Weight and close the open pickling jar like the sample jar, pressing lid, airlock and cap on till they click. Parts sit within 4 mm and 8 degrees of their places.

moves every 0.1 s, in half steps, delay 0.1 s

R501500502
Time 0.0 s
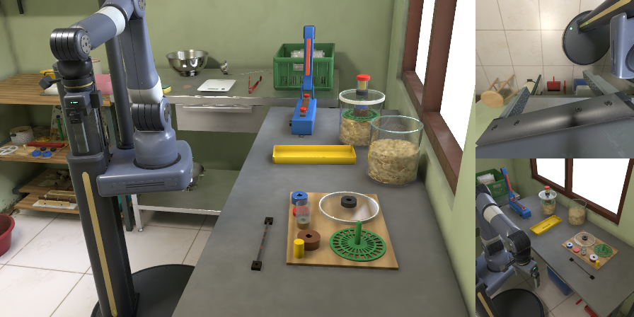C524 R404602500499600499493501600110e419528582

R501494502
R501480502e500482500
R502464499e500464500
R502456499e500456500
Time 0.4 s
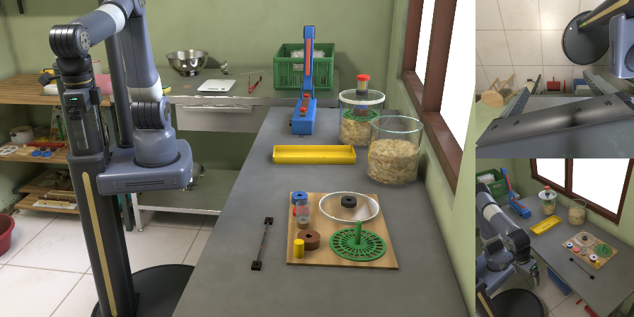C524 R404597500500600499493501600110e419524582

R501458502e500458500
R501466502e500462500
Re499478498
hold
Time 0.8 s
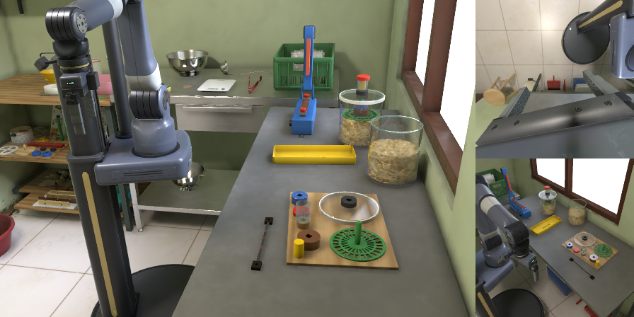C524 R404591500500600499493501600110e419516582

hold
R501496502
hold
hold
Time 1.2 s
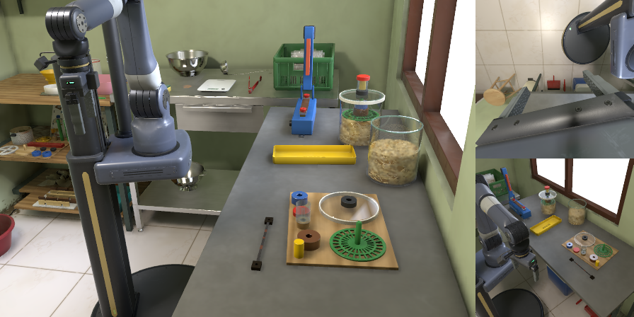C524 R404590500500600499493500600110e419516582

R500500500 B500499503
B501497510
B503495518
B505493526
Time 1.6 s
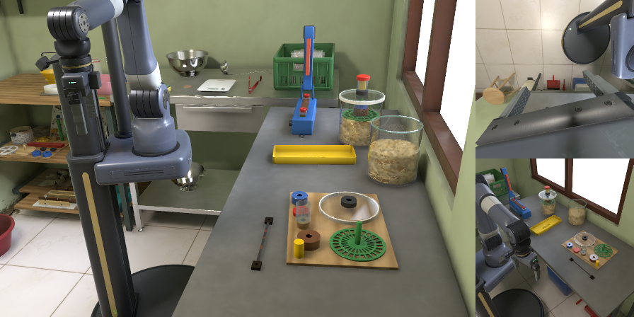C524 R407590498500600499490501599110e420516581

B506491534
B506489541
B507487548
B509485554
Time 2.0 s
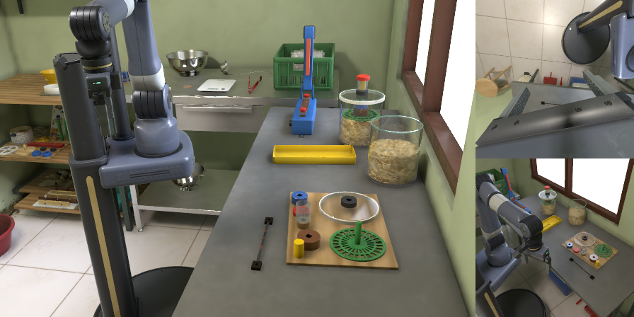C524 R423590495500600499477501597110e426517578

B510483560
B511482565
B512481571
B512481574
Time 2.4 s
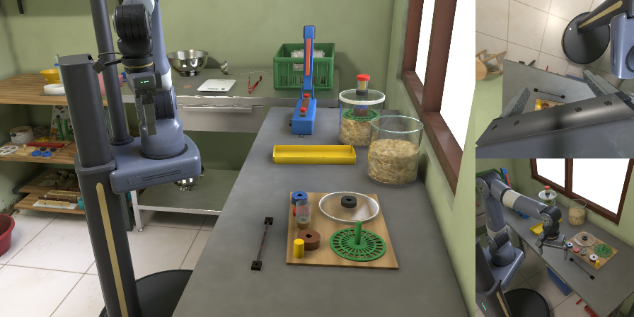C524 R449591493500600499459500591110e435517575

B513480578
B513479579
B514478581
B514478583
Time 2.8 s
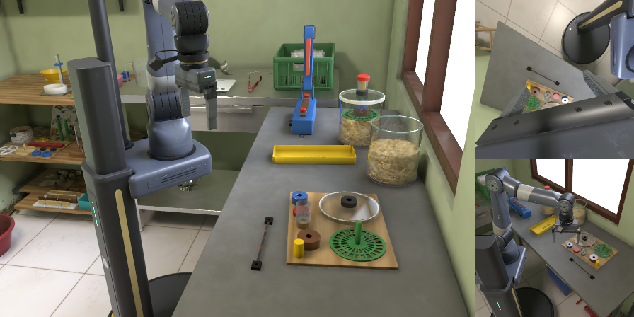C524 R480591497500600499438500578110e447517574

B513478582
B513479580
B513479579
B513479576
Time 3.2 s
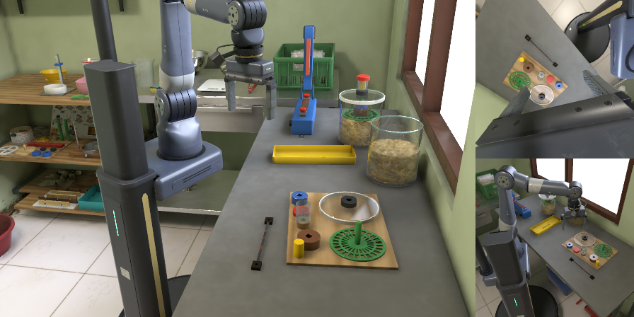C524 R510591510500600499420500561110e459517576

B512480571
B511482567
B510483564
B509485558
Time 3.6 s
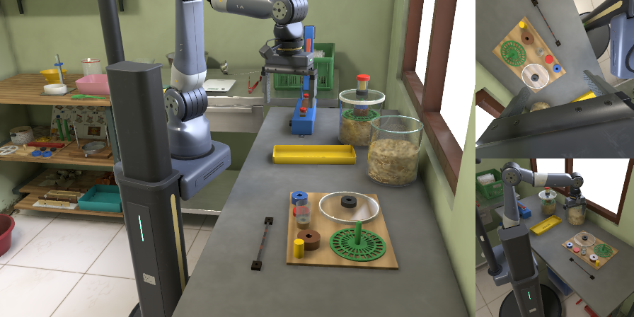C524 R530591524500600499411500545110e467517579

B509486552
B507488544
B506490538
B505492530
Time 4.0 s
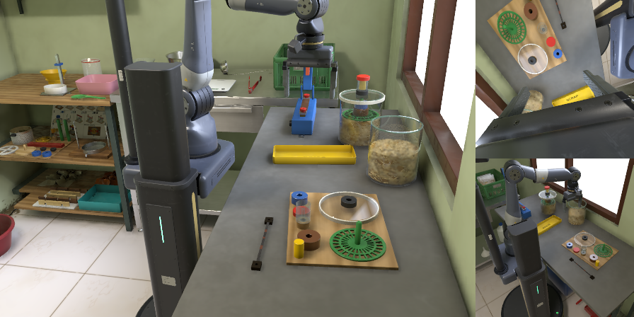C524 R544591538500600499405500531110e473517583

B504494522
B502496514
hold
hold
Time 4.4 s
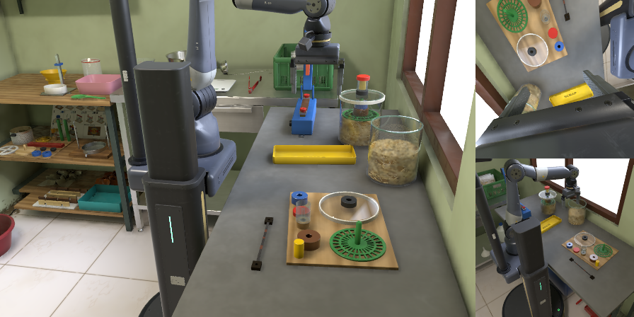C524 R549591544500600499403500525110e476517585

hold
hold
hold
R500502497500514500500
R501506492500530500460
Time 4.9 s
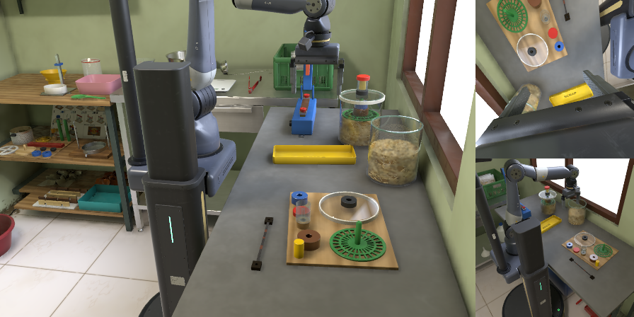C524 R549591544500600499403500525110e476516585

R505512486500542500460
R505516484500548500460
R506518478500554500460
R506518475500556500464
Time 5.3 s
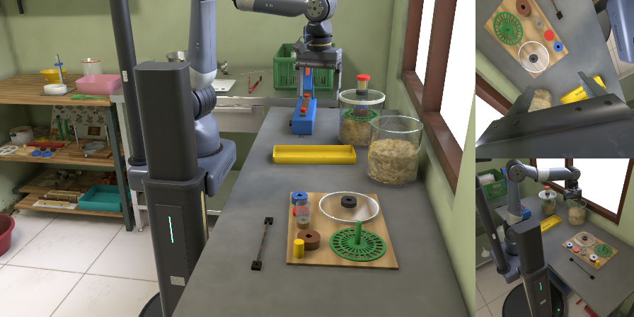C524 R550594540500600500417500556081e479517583

R506518478500556500500
R504516482500556500500
R503514485500556500500
R504512489500552503500
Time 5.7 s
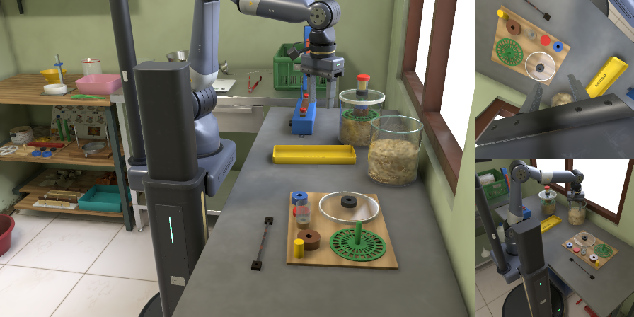C524 R551597535500600500449500586050e482518580

R502508493498544501500
R502504496500534500500
R499502498500518500500
R500500500500506500500
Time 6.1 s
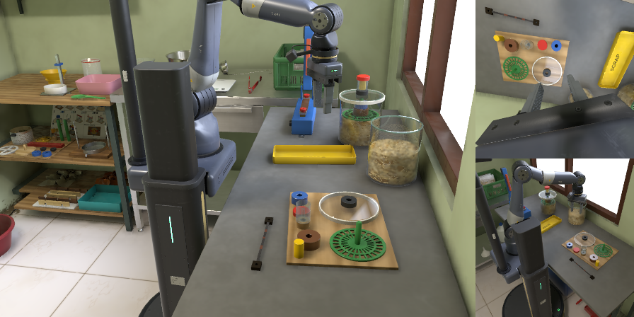C524 R552599533500600500477500597050e484519579

hold
hold
R498500501
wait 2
R498498504
hold
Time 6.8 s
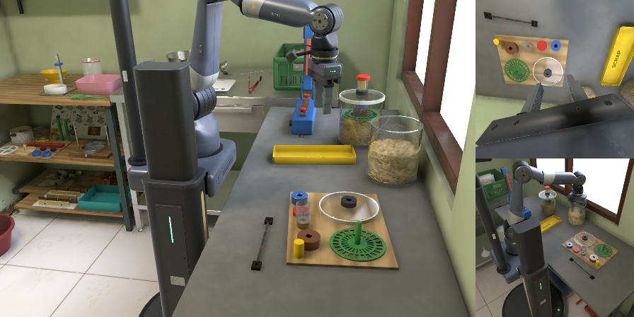C524 R552599533500600500478500598050e483519579

hold
hold
R501506494500512500500
R503512488500526500500
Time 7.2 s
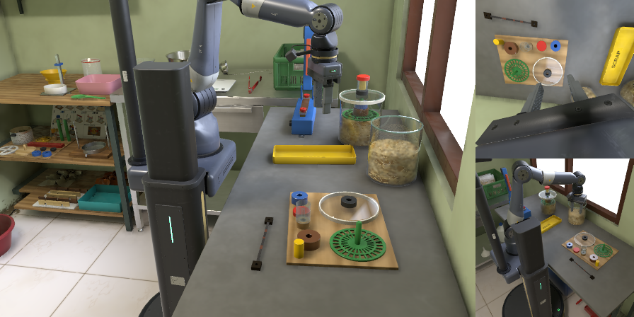C524 R552599533500600500479500598050e483519579

R507518479500534500500
R509522473500536500500
R509530465500540500500
R511536459500544500500
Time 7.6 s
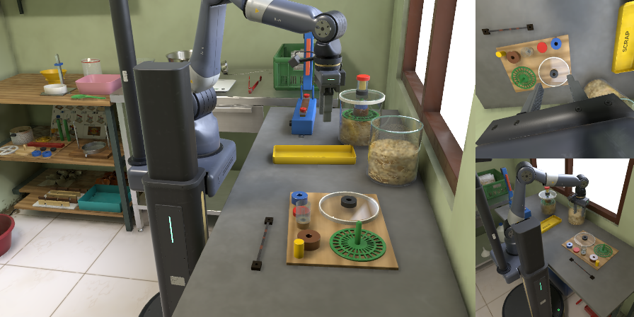C524 R553605527500600500509500600050e488521574

R513538455498548501500
R514540453497552500500
R511542453499554498500
R513540455500554500500
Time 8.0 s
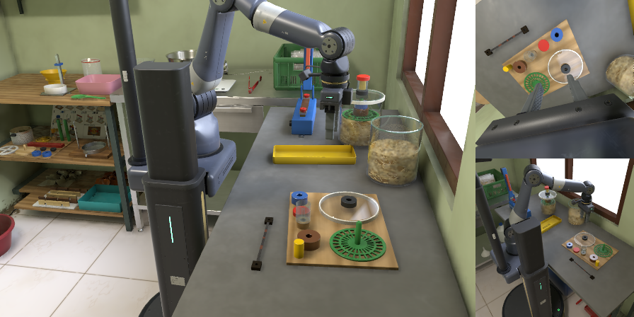C524 R556613517500600500542500591050e493525568

R514540453500558500500
R514542453500558500500
R511542453498558501500
R511540453498558501500
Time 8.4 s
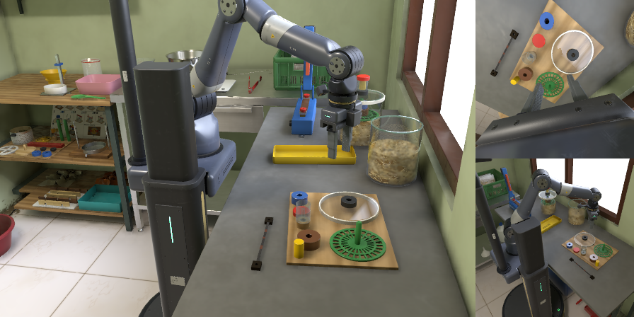C524 R559622507500600501576500565050e499531560

R514540453499560498500
R514542453499560498500
R513540455498556501500
R513540455498556501500
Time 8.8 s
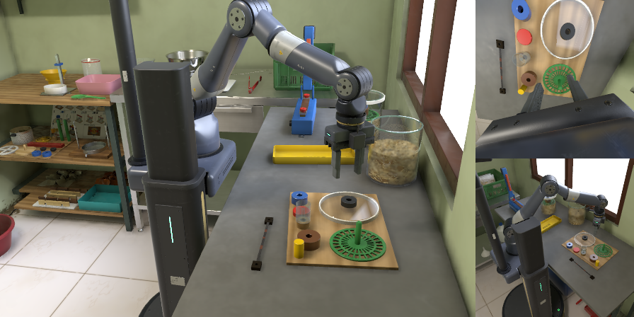C524 R562631496500600500597500525050e505539551

R511540456499554498500
R511538459499552498500
R510532464500548500500
R508528471498546501500
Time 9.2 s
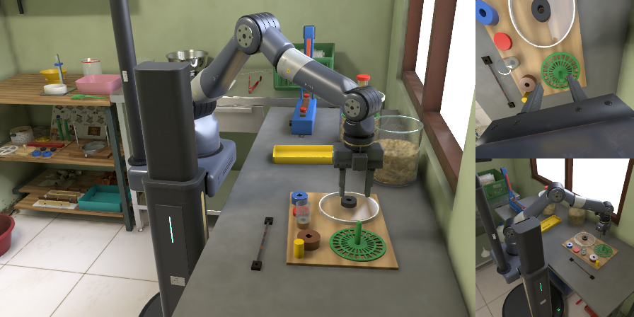C524 R565641485500600501598500480050e511551542

R507524477498544501500
R505520481499540498500
R503514488499534498500
R501506494500528500500
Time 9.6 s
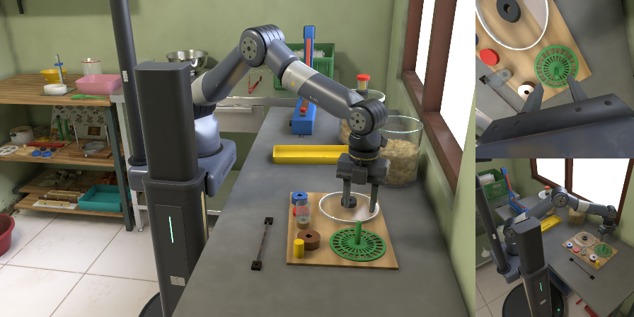C524 R566646480500600500588500452050e512556538

R500502500500516500500
hold
R500498503
hold
R500502503500500500477
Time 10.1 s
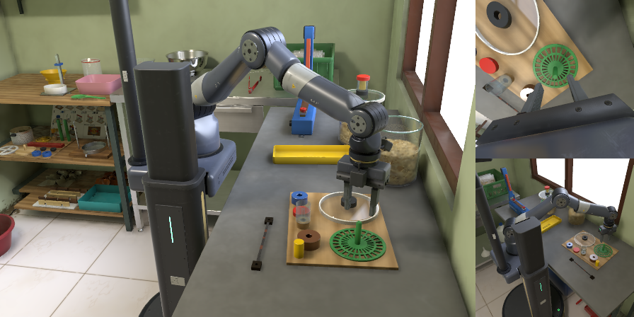C524 R566646480500600500584500445050e513557538

R498518501
R498538501
R500552503
R500554503
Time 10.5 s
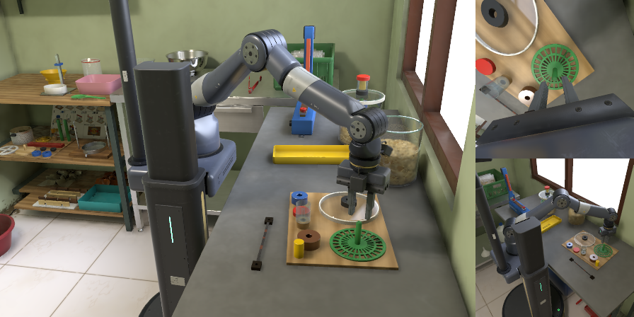C524 R566652480500600501584500445027e514560536

R500544503
R498530501497500500473
hold
R498498504500500500500
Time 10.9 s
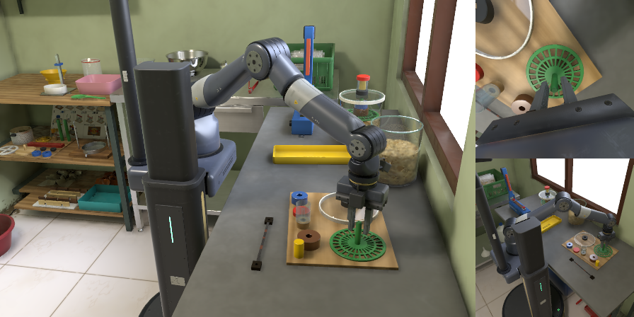C524 R566661480500600500584500445021e515563535

R500496503
hold
hold
hold
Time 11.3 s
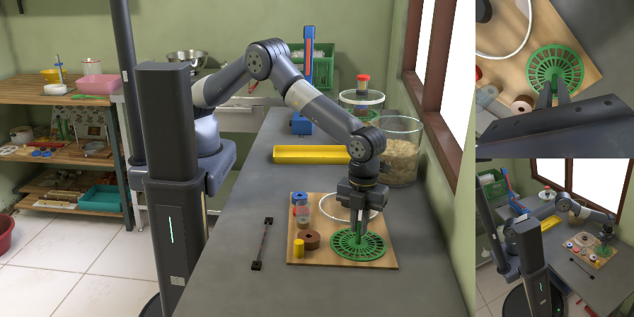C524 R567661480500600500584500445013e515563535

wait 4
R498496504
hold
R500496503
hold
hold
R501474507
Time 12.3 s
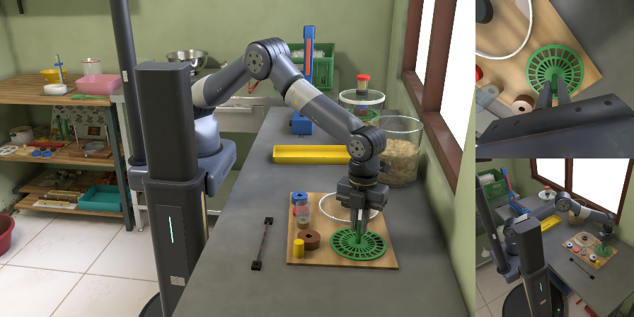C524 R567661480500600500584500445013e515563535

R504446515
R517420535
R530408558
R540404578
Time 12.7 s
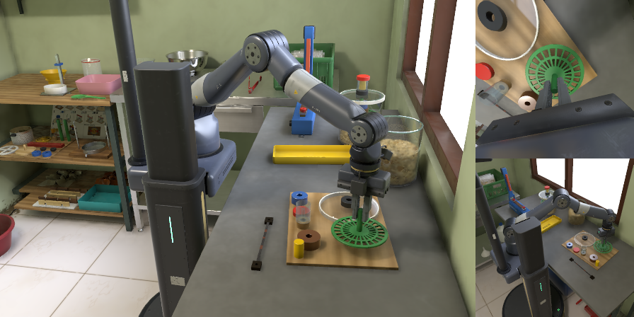C524 R569648485500600500584500445014e514554542

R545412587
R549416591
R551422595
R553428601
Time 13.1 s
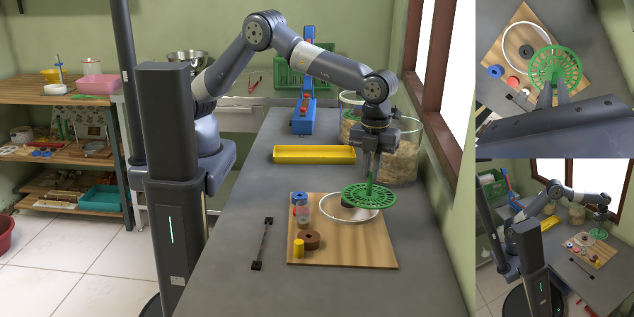C524 R580629504500600500584500445012e515545555

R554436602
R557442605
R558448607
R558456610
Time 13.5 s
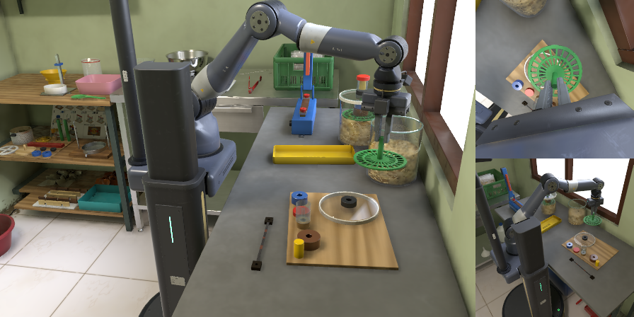C524 R593616526500600500584500445012e519542566

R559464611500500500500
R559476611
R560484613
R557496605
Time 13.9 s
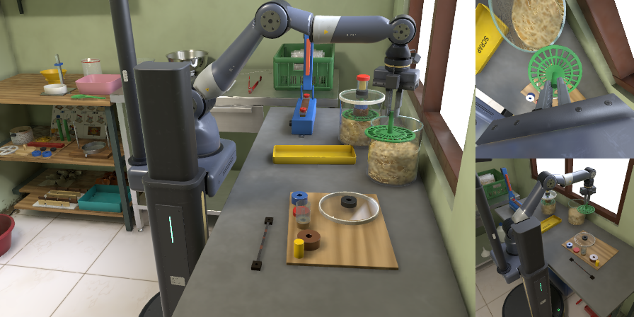C524 R606609550500600500584500445012e526546576

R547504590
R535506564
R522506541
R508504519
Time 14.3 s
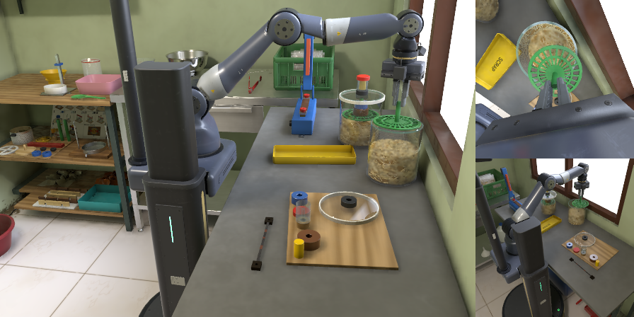C524 R616610568500600500584500445012e533552582

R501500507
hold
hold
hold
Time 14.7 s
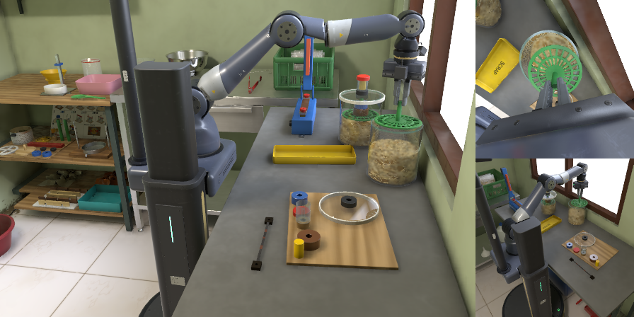C524 R617610569500600500584500445012e533553583

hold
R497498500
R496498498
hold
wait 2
